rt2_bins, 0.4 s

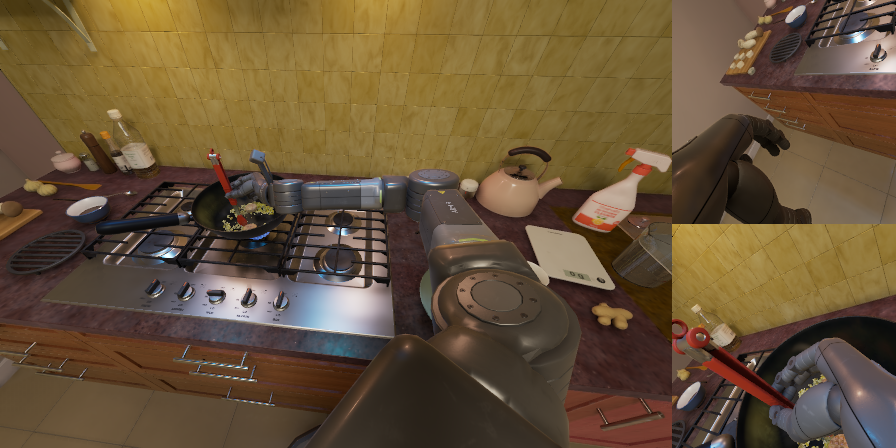R 639 -255 189, 67 64 -37, 67 -74 -5, 7, tips 14 35 124, 23 55 125, 7 58 124, -10 43 56, -22 42 51. L 383 293 224, 0 0 -100, -100 0 0, 68, tips 15 -5 125, 24 -88 125, 7 -89 126, -10 -41 66, -22 -39 59. Base. Head -46 42. Camera 49 -60 568, 52 -53 -67, -72 -70 0

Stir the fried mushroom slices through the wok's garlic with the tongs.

0 179 139 128 128 128 128 255 129 129 128 128 128 128 128 128 128 128 128 128 128 128 128 129 128 128 128 128 128 74 128 128 128 128 128 128 128 128 128 128 128 128 128 128 128 128 128 128 128 128
